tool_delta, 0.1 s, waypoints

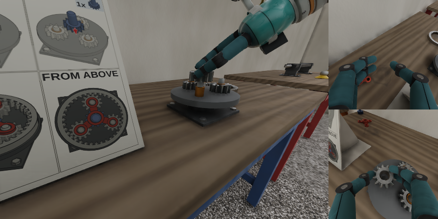R 87 20 283, -67 64 38, 40 -13 91, 37, tips 0 -28 145, 12 21 145, -12 32 147. L -289 -91 353, 17 65 74, 97 1 -23, 29, tips 0 24 145, 12 -23 146, -12 -23 147. Base. Camera 138, 0 39 92, 100 0 0

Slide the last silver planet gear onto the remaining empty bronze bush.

R496499503498499500485t500508498i500500500m500489498 L500500500500500500499t500500500i500501500m500500500 B500500500
